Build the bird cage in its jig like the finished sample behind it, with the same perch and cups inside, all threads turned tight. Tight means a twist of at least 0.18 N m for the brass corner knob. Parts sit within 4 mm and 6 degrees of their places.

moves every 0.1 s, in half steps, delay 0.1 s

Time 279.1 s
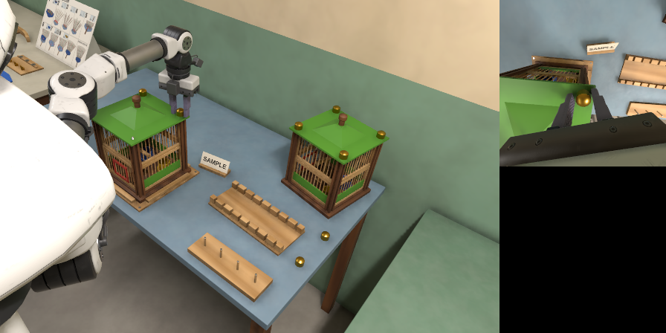C539 R458663512500600500599500484032e414606432

R500500500500382500500
R500500500500380500500
R500500500500380500500
R500500500502380501500
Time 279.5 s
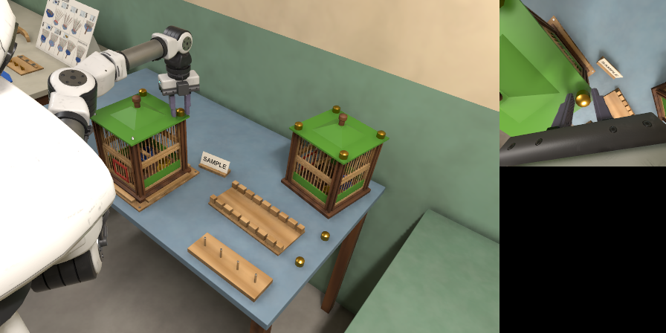C539 R457663512500600499579500561032e415604432

R500500500502380501500
R500500500500380500500
R500500500501382498500
R500500500500382500482
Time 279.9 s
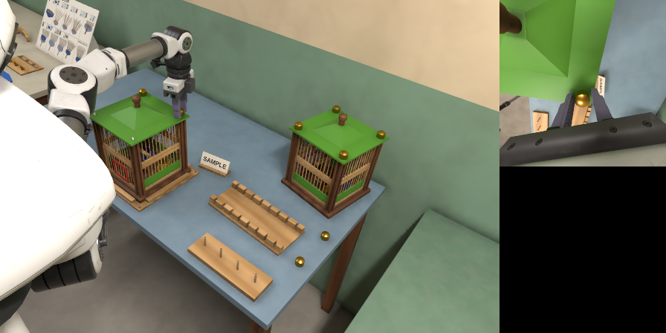C539 R458663512500600499509501600032e415603432

R500500500500380500500
R500500500500388500500
R500500500500426500500
R499500502502468501500
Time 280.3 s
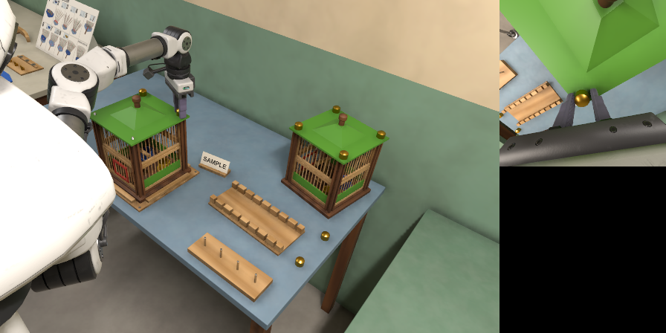C539 R458663512501600500437501577025e415601432

hold
hold
hold
hold
R499500502500546500500
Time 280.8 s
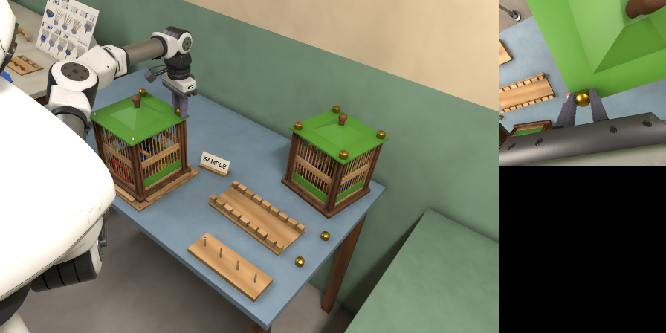C539 R458663512501600500432501573024e415601432

R499500502500590500500
R499500502500616500500
R499500502500620500500
R499500502500620500500
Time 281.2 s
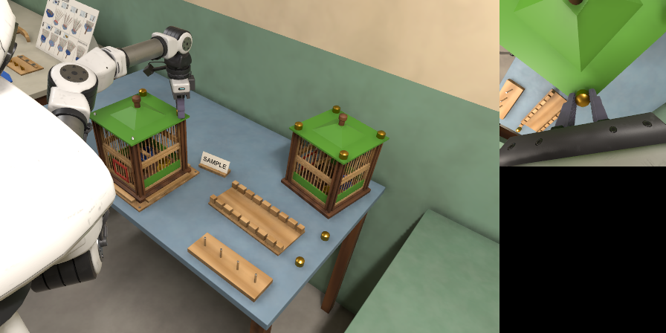C539 R458663512500600500493500600024e415602432

R499500502500620500500
R499500502500618500500
R499500502500618500500
R499500502500618500500
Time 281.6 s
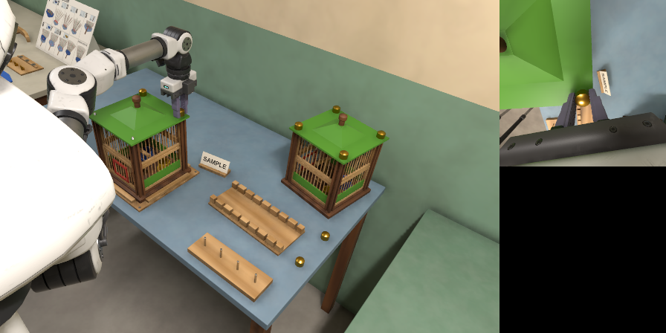C539 R458663512500600500567500574024e414604432

R499500502500620500500
R499500502500620500500
R499500502500620500500
R499500502500618500500
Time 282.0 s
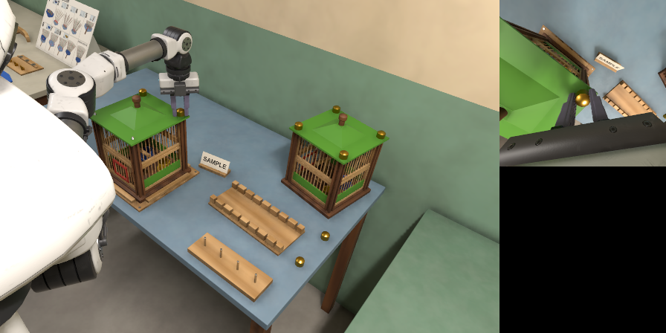C539 R458663512501600500600499502024e414606432

R499500502500618500500
R499500502500618500500
R499500502500620500500
R499500502500620500500
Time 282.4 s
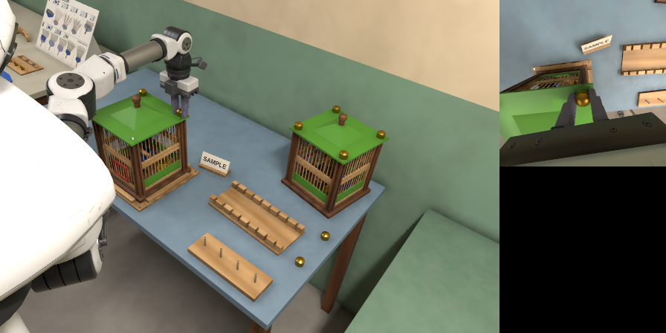C539 R458663512501600500571499430024e413607433

R499500502500618500500
R499500502500618500500
R499500502500618500500
R499500502500620500500
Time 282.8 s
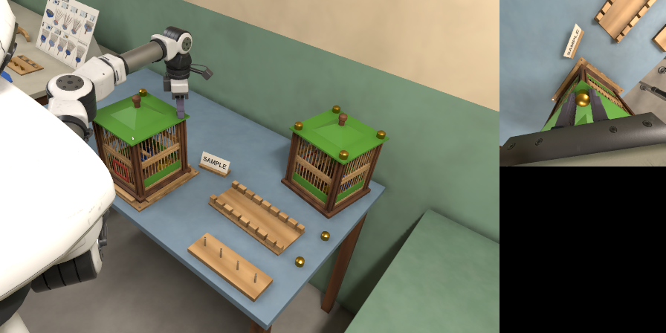C539 R458663512501600500498500400024e413609433

R499500502500620500500
R499500502500620500500
R499500502500618500500
R499500502500618500500
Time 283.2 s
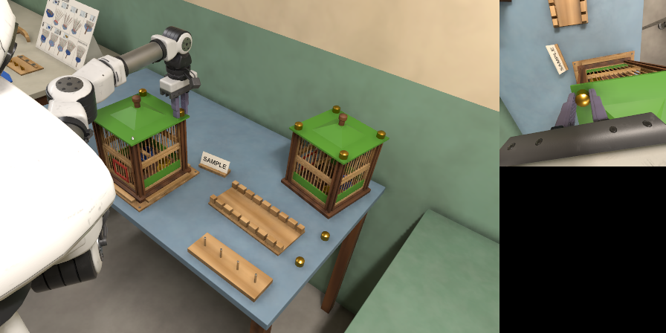C539 R458663512501600500426500432024e413610433

R499500502500618500500
R499500502500620500500
R499500502500614500510
R499500502500590500509
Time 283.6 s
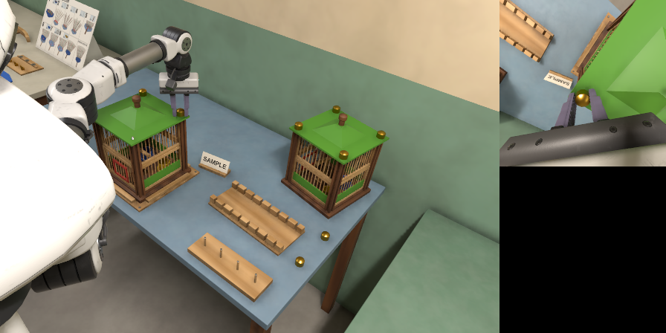C539 R458663512501600499400501505024e413611433

R499500502500560500500
R499500502500526500500
R499500502502494501500
R500500500500448500500
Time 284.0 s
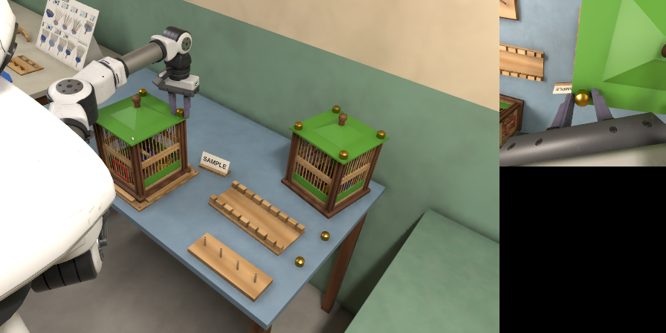C539 R458663512501600500404501528033e413611433

R500500500500408500500
R500500500500386500500
R500500500500380500500
R500500500500380500500
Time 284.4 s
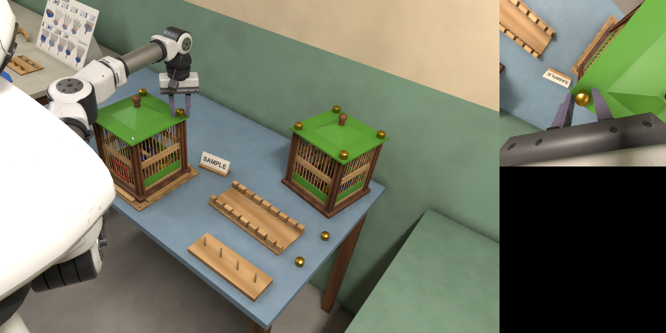C539 R458663512501600500408500460033e413610433

R500500500500380500500
R500500500500382500500
R500500500500380500500
R500500500500380500500
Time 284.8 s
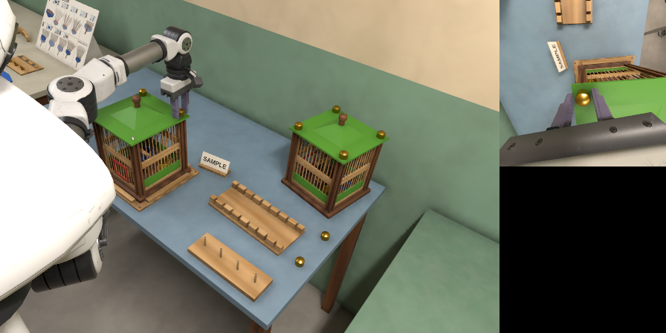C539 R458663512500600500467500406033e413609433

R500500500500380500500
R500500500500382500500
R500500500500380500500
R500500500500380500500
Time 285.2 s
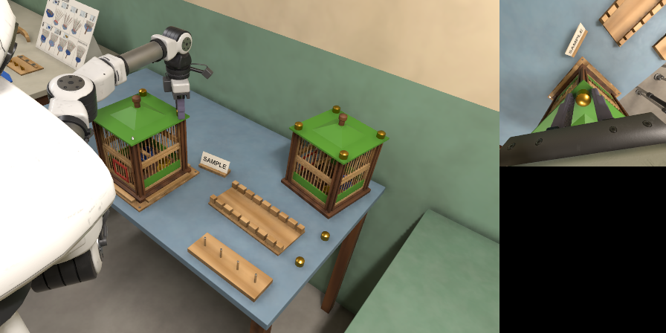C539 R458663512501600499547499412033e414608433

R500500500500380500500
R500500500500382500500
R500500500502382501500
R500500500502380501500
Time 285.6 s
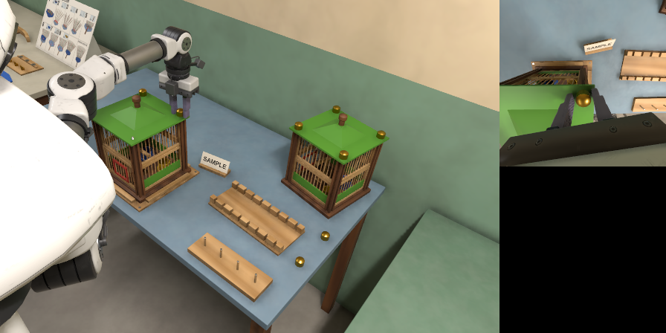C539 R458663512501600500596499473033e414607433

R500500500500380500500
R498500499500380500500
R500498500500380500500
R500500500500380500500
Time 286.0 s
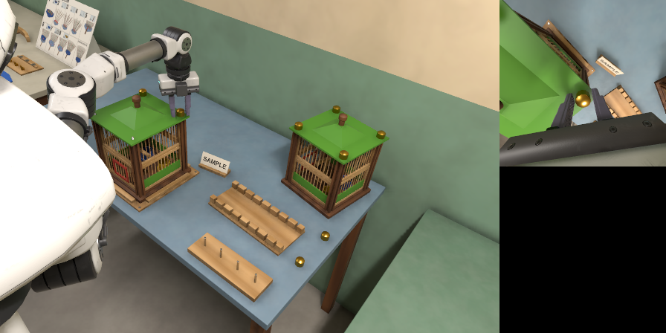C539 R458663512500600500585500553033e414605432

R500500500500380500500
R500500500500382500500
R500500500500382500500
R500500500500380500500
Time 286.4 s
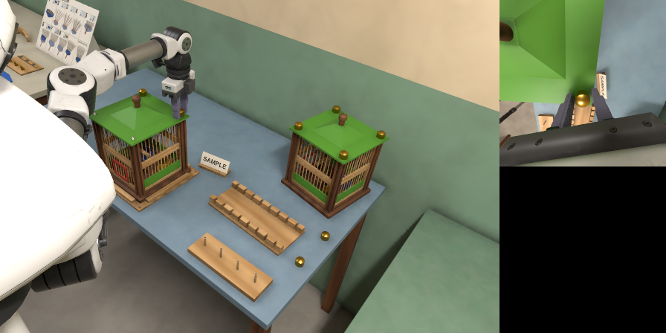C539 R458663512501600500520500598033e414604432

R500500500500380500481
R500500500500380500500
R500500500500388500500
R500500500500426500500
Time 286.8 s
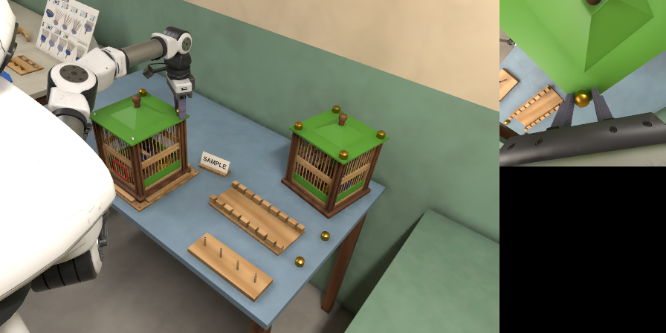C539 R458663512501600500442501582033e415602432

hold
hold
R499500502500500500500
hold
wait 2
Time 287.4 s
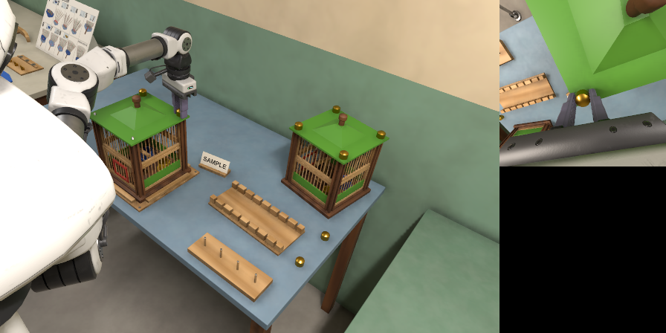C539 R458663512501600499432501573025e415601432

R499500502500544500500
R499500502500590500500
R499500502500616500500
R499500502501620498500
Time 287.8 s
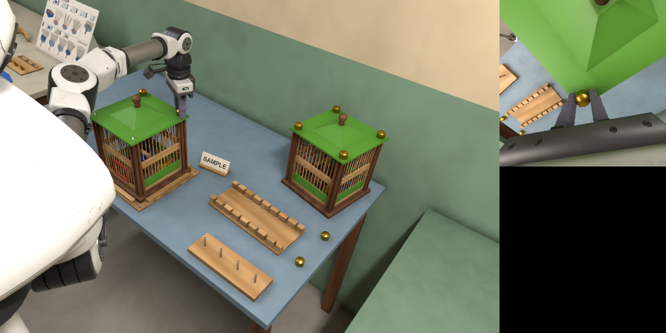C539 R458663512500600499472501596025e415603432

R499500502501620498500
R499500502501620498500
R499500502502620501500
R499500502502620501500
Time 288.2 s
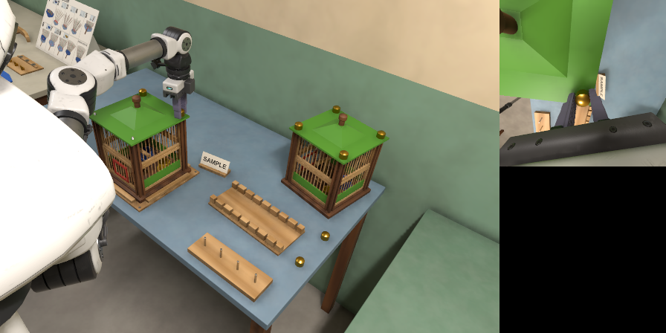C539 R458663512501600499551500586025e414605432

R499500502501620498500
R499500502501618498500
R499500502501618498500
R499500502500618500500
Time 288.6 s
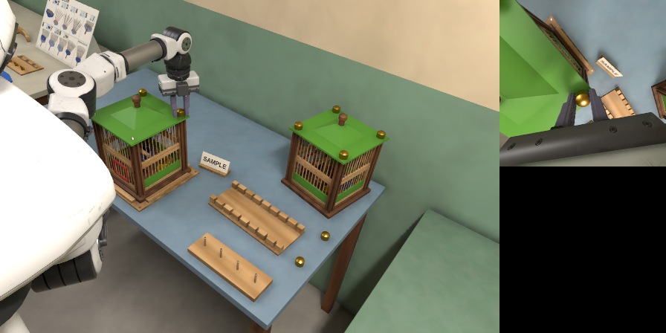C539 R458663512501600499597499522025e414606432

R499500502500618500500
R499500502501618498500
R499500502501618498500
R499500502501618498500
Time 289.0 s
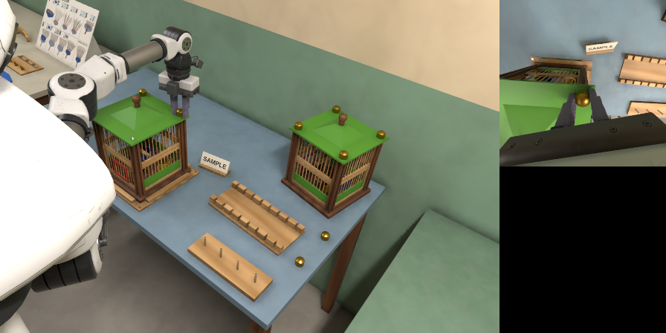C539 R458664512501600499583499445025e414608433

R499500502501618498500
R499500502501618498500
R499500502500618500500
R499500502500616500500
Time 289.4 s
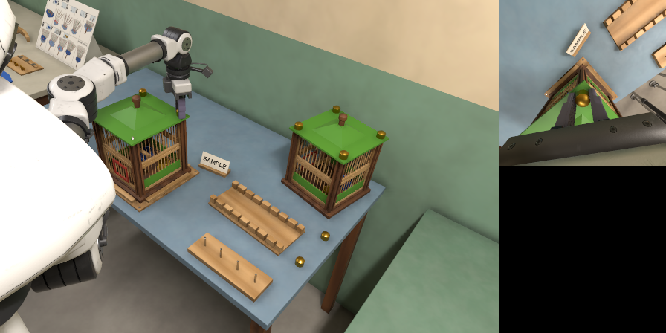C539 R458664512501600499517499402025e414609433

R499500502500616500500
R499500502501618498500
R499500502501618498500
R499500502500618500500
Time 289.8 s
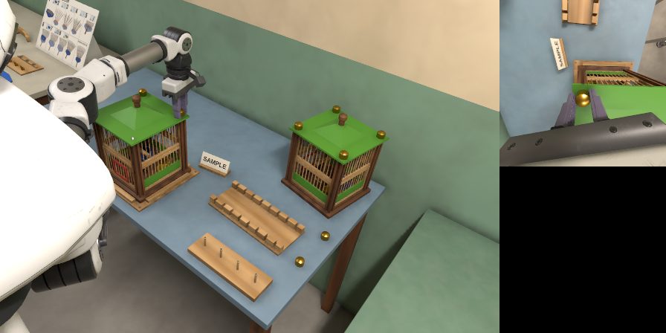C539 R458664512501600499441500419025e413610433

R499500502500618500500
R499500502500618500500
R499500502500618500500
R499500502502612501510
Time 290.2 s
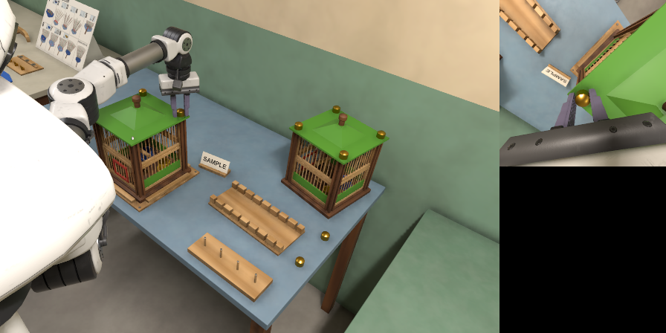C539 R458664512500600499401500487025e414611433

R499500502503588499508
R499500502501558498500
R499500502500524500500
R499500502500492500500
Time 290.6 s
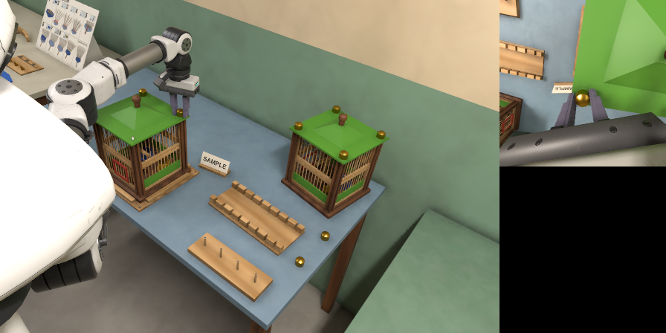C539 R458664512501600500405501531033e413611433

R500500500500448500500
R500500500500408500500
R500500500499386502500
R500500500500380500500
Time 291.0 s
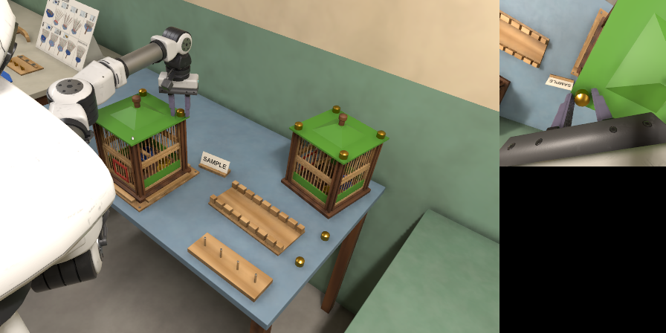C539 R458664512500600499402500479033e413611433

R500500500500380500500
R498500499500380500500
R501500498500380500500
R501500498500380500500
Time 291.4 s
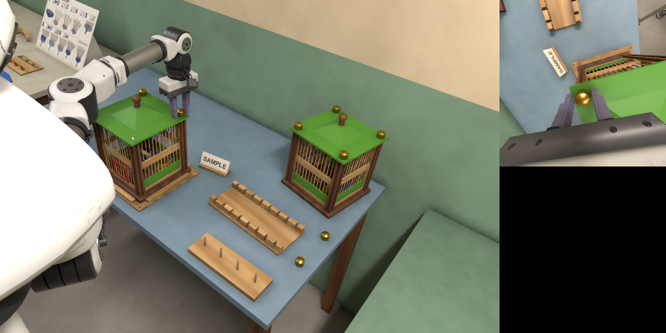C539 R458664512501600499449500414033e413610433

R500500500500382500500
R500500500500382500500
R502500501500380500500
R500500500500380500500
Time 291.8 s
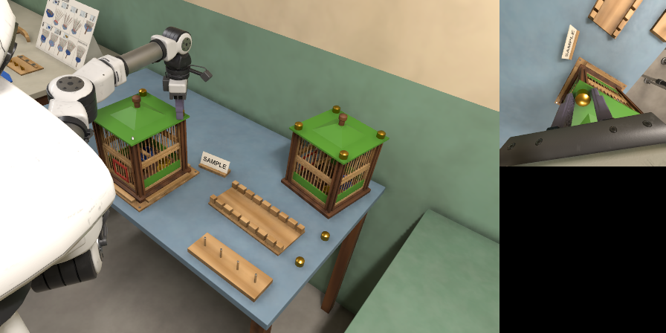C539 R458664512501600499528499404033e413609433

R500500500500380500500
R500500500500380500500
R500500500500380500500
R500500500500380500500
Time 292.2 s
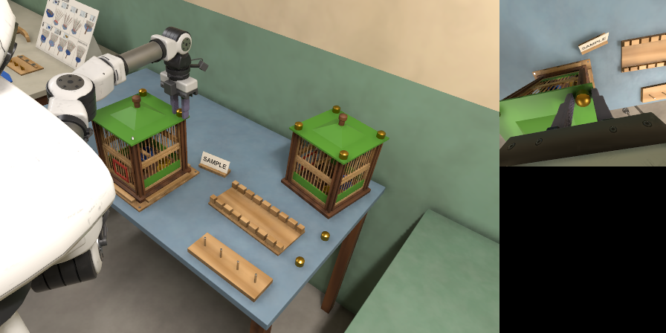C539 R458664512501600499589499455033e413608433

R500500500500382500500
R500500500500382500500
R500500500500380500500
R500500500500380500500
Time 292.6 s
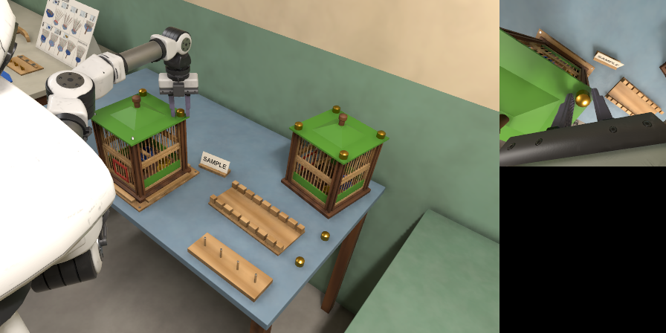C539 R458664512501600500594499535033e413606432

R500500500500380500500
R500500500500380500500
R500500500500380500500
R500500500498382499500
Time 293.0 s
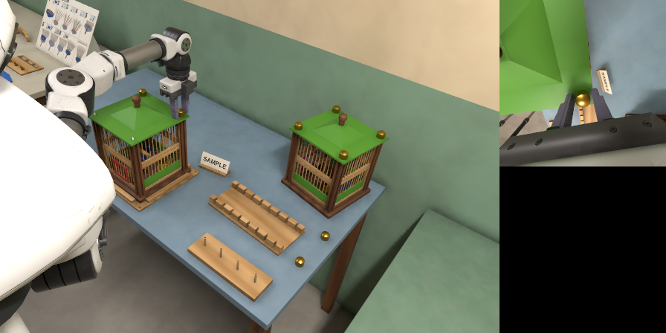C539 R458664512501600500538499592033e413604432

R500500500498382499500
R500500500499380502482
R500500500499380502500
R500500500500388500500
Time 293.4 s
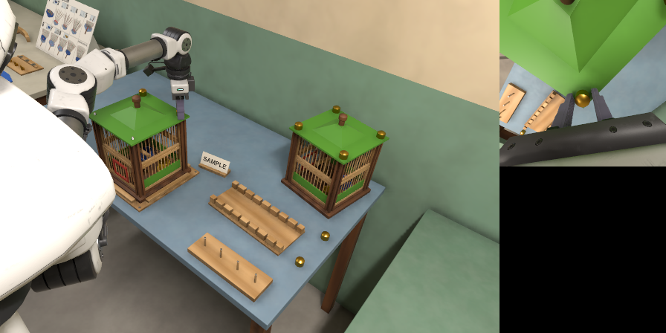C539 R458664512500600500459500591033e415603432

R499500502500426500500
R500500500500468500500
hold
hold
